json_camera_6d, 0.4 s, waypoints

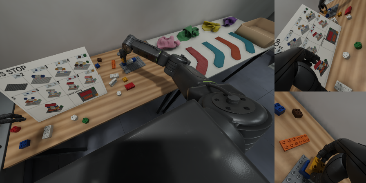R -106 -252 718, 0 51 86, -53 -73 43, 26, tips 13 21 104, 20 59 106, 5 59 105, -9 35 47, -18 35 43. L -470 150 339, 0 50 86, -24 84 -49, 81, tips 13 10 103, 18 -89 104, 3 -90 105, -11 -90 102, -24 -88 86. Base. Camera 560, 0 -50 -86
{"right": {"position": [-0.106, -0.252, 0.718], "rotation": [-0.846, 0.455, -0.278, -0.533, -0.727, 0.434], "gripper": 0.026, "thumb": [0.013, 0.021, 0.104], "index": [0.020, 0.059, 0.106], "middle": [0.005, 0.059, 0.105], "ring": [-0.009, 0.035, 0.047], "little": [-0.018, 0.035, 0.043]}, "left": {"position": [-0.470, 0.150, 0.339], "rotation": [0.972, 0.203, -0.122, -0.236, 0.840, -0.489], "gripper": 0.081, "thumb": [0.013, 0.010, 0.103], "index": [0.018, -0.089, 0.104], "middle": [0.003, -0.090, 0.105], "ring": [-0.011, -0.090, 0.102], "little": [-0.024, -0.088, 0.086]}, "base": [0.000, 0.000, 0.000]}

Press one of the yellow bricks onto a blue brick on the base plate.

{"right": {"position": [-0.109, -0.251, 0.729], "rotation": [-0.860, 0.439, -0.261, -0.511, -0.742, 0.435], "gripper": 0.011, "thumb": [0.014, 0.045, 0.096], "index": [0.018, 0.046, 0.102], "middle": [0.004, 0.046, 0.100], "ring": [-0.009, 0.035, 0.047], "little": [-0.018, 0.035, 0.043]}, "left": {"position": [-0.470, 0.150, 0.339], "rotation": [0.972, 0.203, -0.122, -0.237, 0.839, -0.489], "gripper": 0.081, "thumb": [0.013, 0.010, 0.103], "index": [0.018, -0.089, 0.104], "middle": [0.003, -0.090, 0.105], "ring": [-0.011, -0.090, 0.102], "little": [-0.024, -0.088, 0.086]}, "base": [0.000, 0.000, 0.000]}
